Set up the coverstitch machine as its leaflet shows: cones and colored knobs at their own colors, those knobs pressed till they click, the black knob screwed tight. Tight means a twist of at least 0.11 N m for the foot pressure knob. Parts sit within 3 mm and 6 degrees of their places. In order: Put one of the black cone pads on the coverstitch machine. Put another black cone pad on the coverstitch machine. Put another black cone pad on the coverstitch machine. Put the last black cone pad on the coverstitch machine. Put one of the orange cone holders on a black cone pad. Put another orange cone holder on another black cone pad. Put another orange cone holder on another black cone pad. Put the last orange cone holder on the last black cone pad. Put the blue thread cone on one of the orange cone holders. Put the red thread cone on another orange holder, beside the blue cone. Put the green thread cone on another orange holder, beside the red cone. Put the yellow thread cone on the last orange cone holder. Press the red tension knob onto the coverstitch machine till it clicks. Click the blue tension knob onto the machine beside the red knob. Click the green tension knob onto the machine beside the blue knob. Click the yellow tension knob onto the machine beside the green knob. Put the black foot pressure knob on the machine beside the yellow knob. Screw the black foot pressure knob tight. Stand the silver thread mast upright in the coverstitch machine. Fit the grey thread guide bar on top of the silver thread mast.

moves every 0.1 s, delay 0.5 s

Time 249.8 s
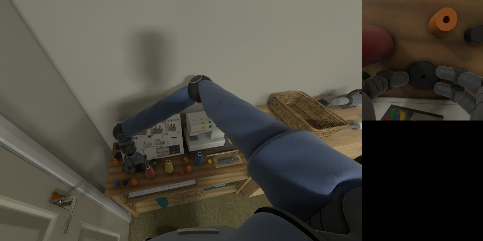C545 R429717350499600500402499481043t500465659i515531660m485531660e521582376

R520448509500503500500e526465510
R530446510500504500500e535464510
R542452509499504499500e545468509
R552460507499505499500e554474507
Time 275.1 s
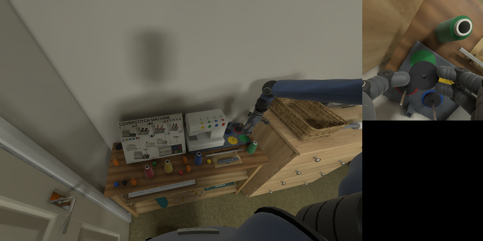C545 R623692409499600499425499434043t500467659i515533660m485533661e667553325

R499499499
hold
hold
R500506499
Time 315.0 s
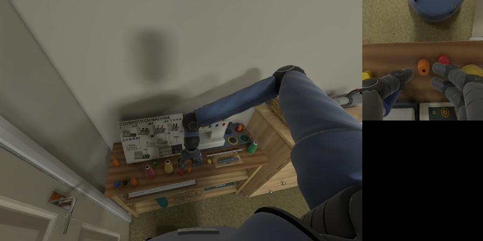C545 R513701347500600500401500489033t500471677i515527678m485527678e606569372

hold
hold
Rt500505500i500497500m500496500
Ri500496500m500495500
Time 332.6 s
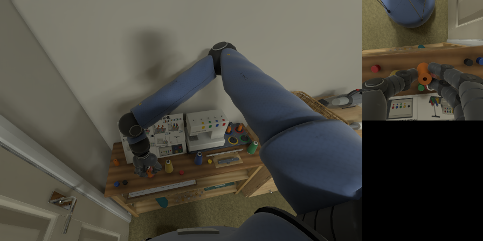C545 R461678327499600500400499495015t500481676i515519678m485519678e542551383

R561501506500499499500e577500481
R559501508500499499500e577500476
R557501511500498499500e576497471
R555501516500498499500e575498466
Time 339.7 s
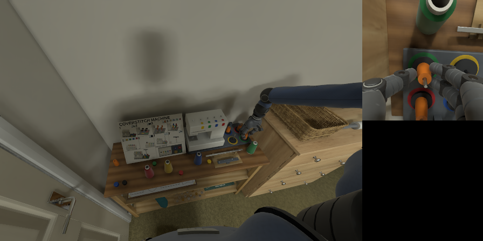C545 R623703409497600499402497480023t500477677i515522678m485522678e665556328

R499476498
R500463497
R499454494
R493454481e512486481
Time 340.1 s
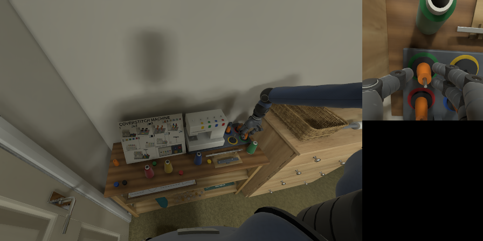C545 R623703409497600499402497480034t500471677i515527678m485527678e665556328

R484461468
R467474463499501500500
R451486464499502500500
R442495467e493498512
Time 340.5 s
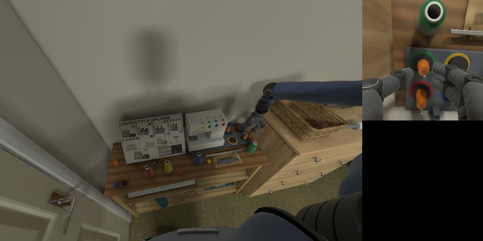C545 R623692408497600500402497480034t500471677i515527678m485527678e668554324

R439498470499501500500e488498519
R439499470499502500500e485498523
R440500470e483501525
R440499470499502501500e481499527
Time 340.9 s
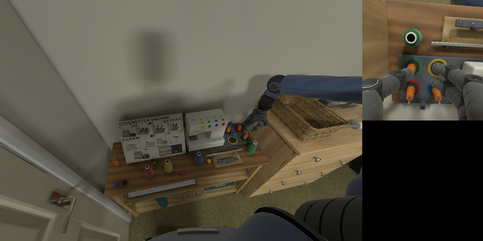C545 R613678397497600501402497482034t500471677i515527678m485527678e674549316

R440500470e477500530
R439499470500502501500e472502533
R440499470500502500500e469502535
R440499471499502500500e463502538
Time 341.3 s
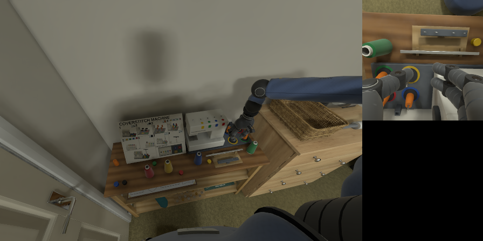C545 R588677383498600500401498484034t500471677i515527678m485527678e669549323

R440500470499502501500e459504538
R440500471499502501500e455506538
R440498472500502501500e450504538
R439500474500502500500e444507538
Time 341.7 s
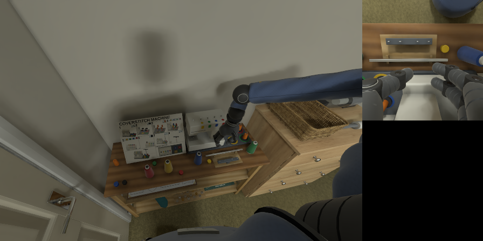C545 R560678370498600501401499487034t500471677i515527678m485527678e654548341

R438499478500502500500e439507537
R436499482499502500500
R435499484499502501500e435505530
R436501487500502501500e435505525
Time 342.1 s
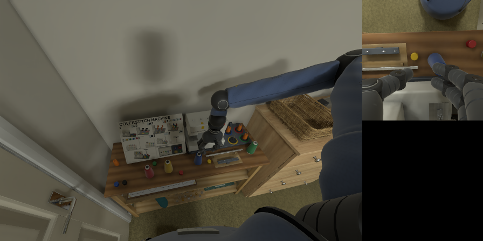C545 R535678358499600500400499491034t500471677i515527678m485527678e633549359

R436499492500502500500
R434499495500502500500
R434500497500502501500e438506512
R434499500500502501500e439505508
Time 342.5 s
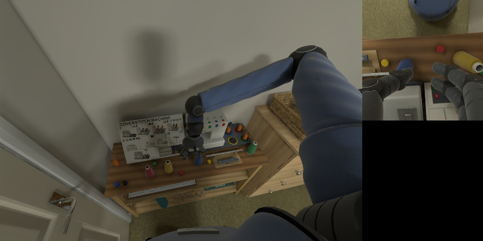C545 R511679351499600500400499493034t500471677i515527678m485527678e612551371

R435498501500502500500e438504505
R435499500501502500500e439506502
R434499500501502501500e442506499
R434500500500502501500e442507496
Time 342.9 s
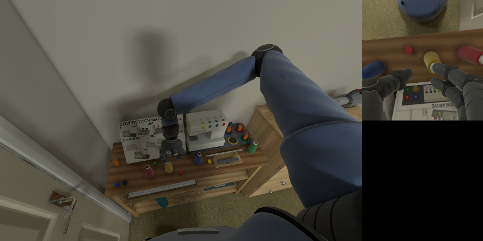C545 R481679348499600500400499497034t500471677i515527678m485527678e574554382

R435501500500502501500e444505494
R435503501501502501500
R436506502501502500500
R436510505
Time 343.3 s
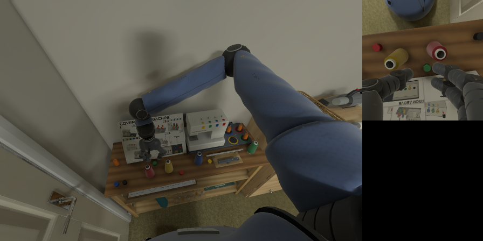C545 R453679349500600500400500500034t500471677i515527678m485527678e547555383

R439518507501501501500e447517483
R445523510501502501500e452517482
R452526510e459519482
R461527510e465522483
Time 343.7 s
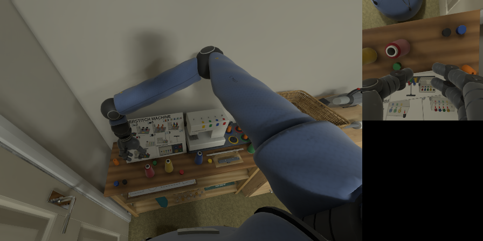C545 R429678350500600500400500503034t500471677i515527678m485527678e528555381

R470524510e472519485
R479520508e482515489
R486515506501501501500e488512492
R493507504
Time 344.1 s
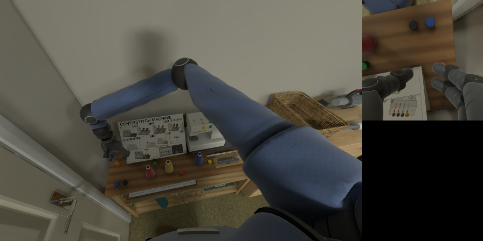C545 R402690354501600499400501505034t500471677i515527678m485527678e500565371

hold
R501500499
hold
hold
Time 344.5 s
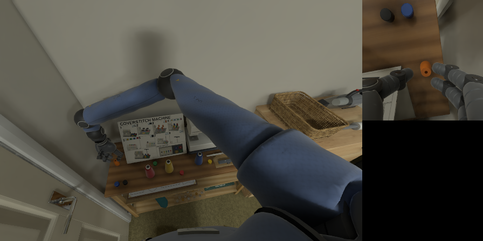C545 R392699358501600499400501506034t500471677i515527678m485527678e490571366

hold
R501499500
hold
R501499500
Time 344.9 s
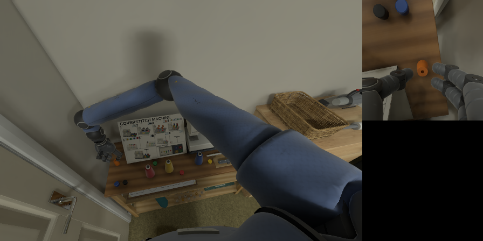C545 R391699358500600500400500506034t500471677i515527678m485527678e489571366

hold
hold
hold
R501506500
R501513500
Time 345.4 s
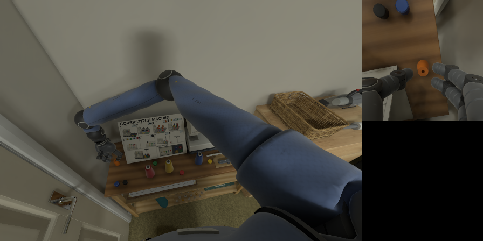C545 R391700358500600500400500506034t500471677i515527678m485527678e490571366

R501516500
R500516500
R500514500
R500510499
R500505498
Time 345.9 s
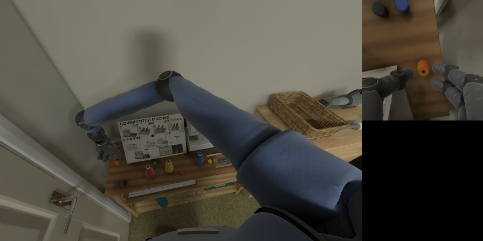C545 R391702359500600500400500506034t500471677i515527678m485527678e490573365

hold
hold
hold
Rt500506500i500495500m500495500
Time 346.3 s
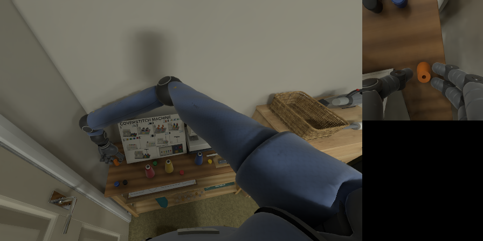C545 R392709359500600500400500506034t500471677i515527678m485527678e489577364

hold
Rt500506500i500495500m500495500
Rt500506500i500495500m500495500
Rt500506500i500495500m500495500
Rt500506500i500495500m500495500
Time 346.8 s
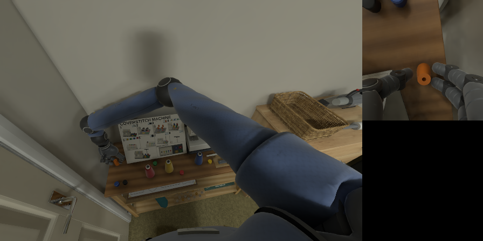C545 R391709359500600500400500506031t500472677i515526678m485526678e489578364

Rt500500499i500499500m500501500
Rt500505498i500498499m500497499
Rt500509497i500495498m500494498
Rt500510496i500494497m500492497
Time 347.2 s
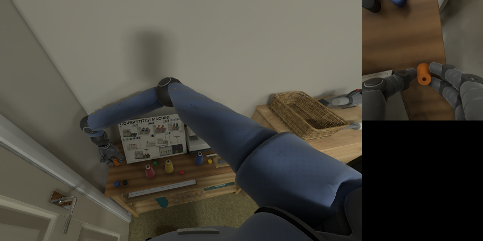C545 R391709359500600500400500506019t500479677i515520678m485521678e489578364

Rt500507497i500495498m500494498
hold
R501494499m500494498
R501486499
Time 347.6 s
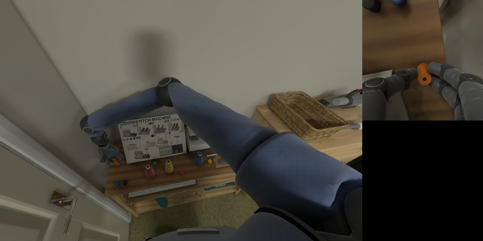C545 R391709359500600500400500506016t500481677i515519678m485521678e489578364

R505476497e507483506
R513467493500499500500
R522458491
R531452487500498500500t500508497i500494498m500493497
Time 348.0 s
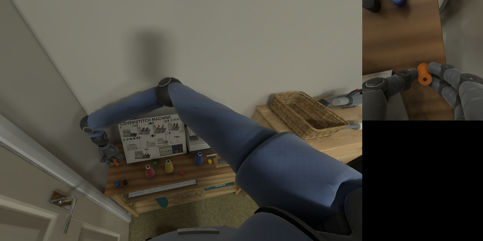C545 R392709359500600500400500506016t500481676i515519678m485520678e489577364

R541453489500497500500t500509497m500492497e539469520
R552460492499497499500t500510497i500493498e547473520
R560471496499497499500e552478519
R564481501499497499500
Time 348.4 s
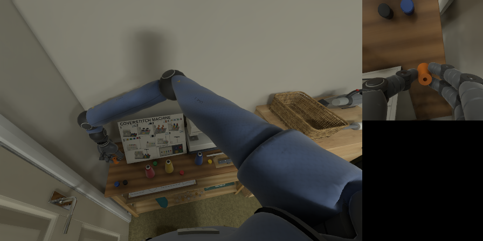C545 R397696357500600500400500505016t500481676i515519678m485520678e496569369

R567490503499497499500e559482515
R568495505499496498500e559483512
R568497506499496498500e561487509
R567499506499496499500e565493506
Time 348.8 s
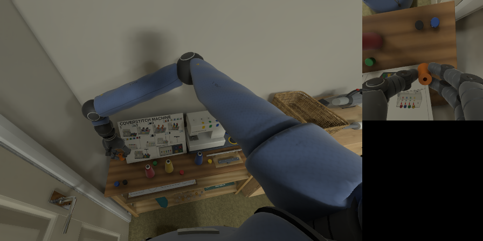C545 R414680353499600501400499502015t500482677i515519678m485520678e509559376

R567499507499496499500e567494503
R568500507499496499500e567497499
R567499507500496499500e568494496
R566499507500495499500e566496492
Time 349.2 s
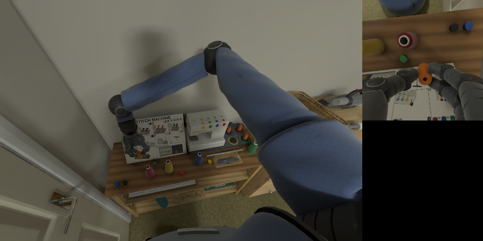C545 R445677355499600501400499496015t500482677i515519678m485520678e541550383

R566499508500495499500e567497488
R566498511500496499500e569496484
R566498513500496499500e570496480
R566499513500496499500e569496476
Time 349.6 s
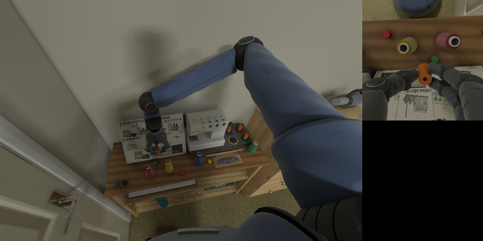C545 R471676358499600500400499490015t500482677i515519678m485520678e562548383

R565499514500496499500e565496473
R564499517500496499500e563495470
R563498518500496499500
R564499518500496499500
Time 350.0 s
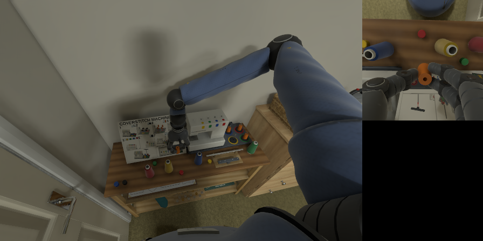C545 R503676364499600500401499483015t500482677i515519678m485520678e599544376

R564498519500496499500e556498462
R564498519500496499500e551499461
R563498518500496499500e546502461
R564498518500496499500e544501460
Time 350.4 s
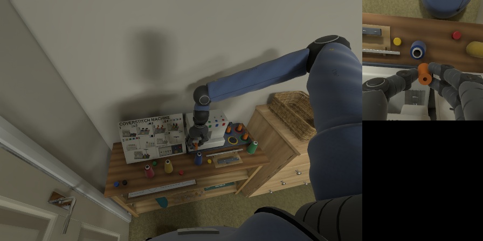C545 R527676370499600500403499478015t500482677i515519678m485520678e620543367

R564498519501497499500e539501461
R563499520501497499500e532503465
R560501522501497499500e528507468
R554503525501498499500e520510476
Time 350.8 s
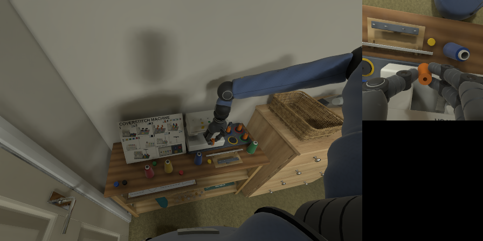C545 R554676378499600499404499471015t500482677i515519678m485520678e643542351

R544508527500498499500
R531511529
R517511528501499499500
R505510523
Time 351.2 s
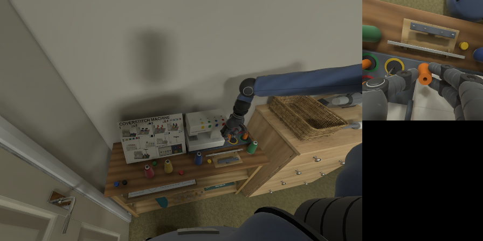C545 R582677387499600499406499466015t500482677i515519678m485520678e660543334

R499506514
R499501506e497506504
R499499500
hold
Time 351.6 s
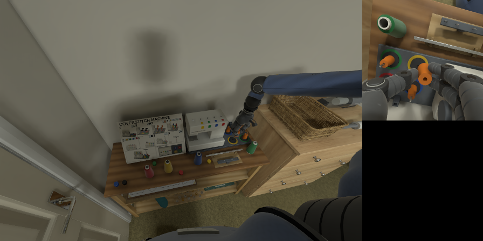C545 R599682400499600499407499464015t500482677i515519678m485520678e664547329

hold
hold
hold
R498498499
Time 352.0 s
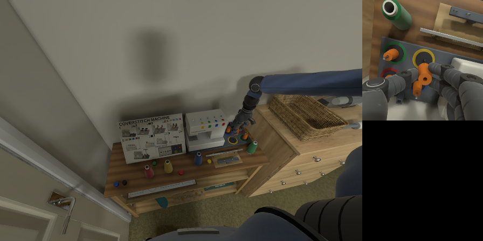C545 R600683404500600499407500464015t500482677i515519678m485520678e663547332

hold
hold
R499498498
hold
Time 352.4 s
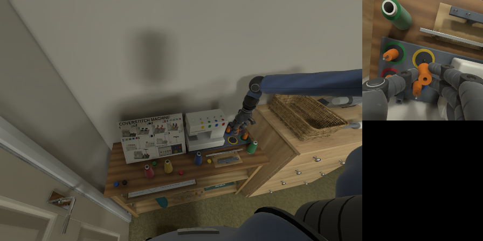C545 R600683404500600500407500464015t500482677i515519678m485520678e663548332

hold
R500500499
R500503499
R501504499
R500504499
R499503499
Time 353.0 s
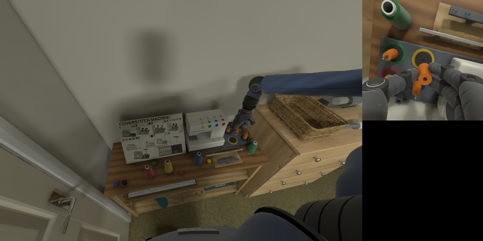C545 R599683404500600500407500464015t500482677i515519678m485520678e662548332

R499503499
R499503499
hold
hold
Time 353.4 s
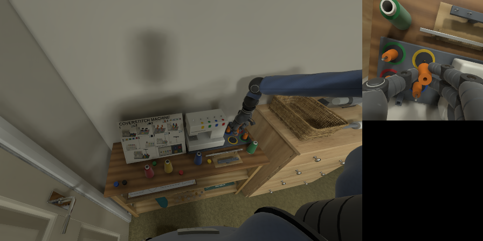C545 R600685404500600500407500464015t500482677i515519678m485520678e662548332

hold
hold
hold
R500498498
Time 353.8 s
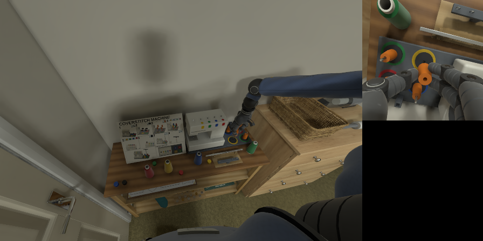C545 R600687404500600500407500464015t500482677i515519678m485520678e662549333

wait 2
R499506499
R499514499
R499520499
R500521499500499500500
R500520499
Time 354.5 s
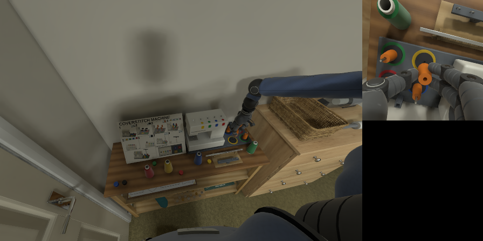C545 R600687404500600500407500464015t500482677i515519678m485520678e662549332

R499517499
R499513498e495506506
R500509499e495503506
R499504499
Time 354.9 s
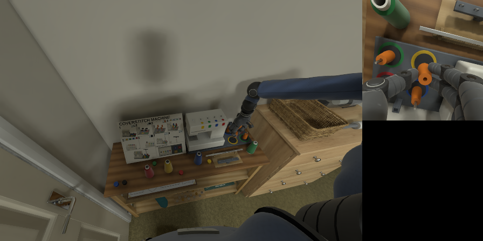C545 R600694404500600499407500464015t500482677i515519678m485520678e660553335

hold
hold
hold
Rt500507497i500494498m500494498
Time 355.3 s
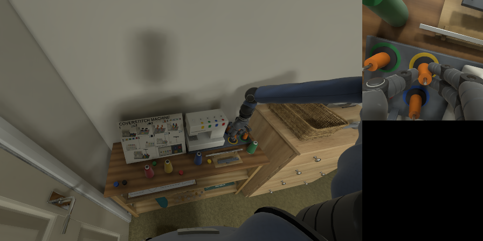C545 R600701404500600499407500463015t500482677i515519678m485520678e659555336

Rt500502499i500498499m500498499
Rt500499500i500501500m500501500
Rt500498500i500502500m500502500
Rt500497500i500504500m500503500
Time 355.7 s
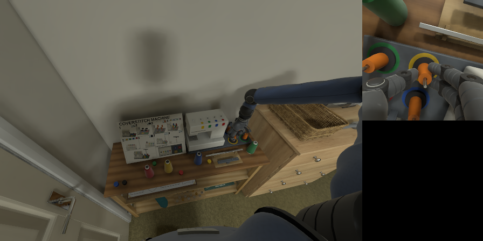C545 R600702404500600499407500463016t500481677i515519678m485520678e658555337

Rt500496500i500505500m500504500
Rt500487500i500512500m500512500
Rt500484499i500514500m500514500
Rm500510500
Rt500494500
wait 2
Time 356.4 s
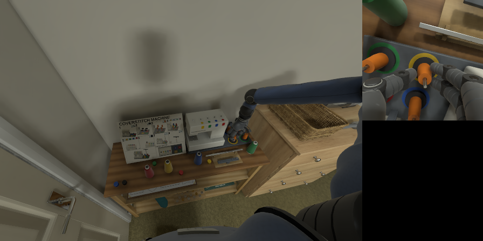C545 R600702404500600499407500463030t500474677i515526678m485527678e658555337

R500496499
R500487499
R499476499
R500463498
R501456495
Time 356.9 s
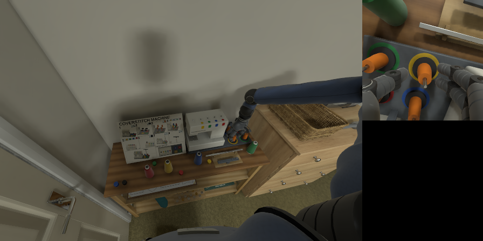C545 R600702404500600500407500463052t500462677i515536678m485536678e658555337

R502462482500499502500e517489478
R497474468501498503500e522494471
R478486463500500502500e509499487
R455494466499502500500e494499509
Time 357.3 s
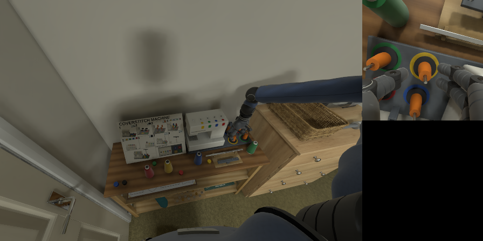C545 R600698404500600500407500463052t500462677i515537678m485536678e660553335

R441498470499504499500e481500525
R439499471499505500500e478502527
R440499470499506500500e477501528
R442498469499506501500
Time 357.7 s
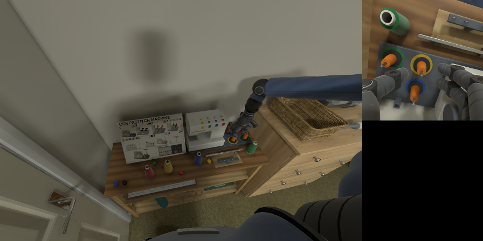C545 R600683397497600501408498462052t500462677i515537678m485537678e668549325

R441498470499505501500
R442500470499505500500e464504535
R444500474499504500500e460503536
R447501476499503500500e461506533
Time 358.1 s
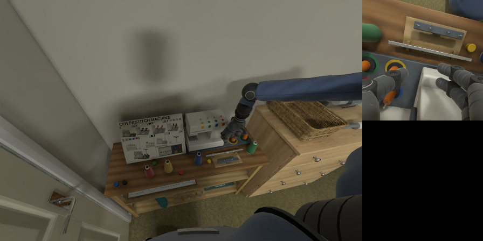C545 R579682384498600501406499467052t500462677i515537678m485537678e662548333

R454502479500503500500e463506529
R462504482500503499500
R472502487
R479500491
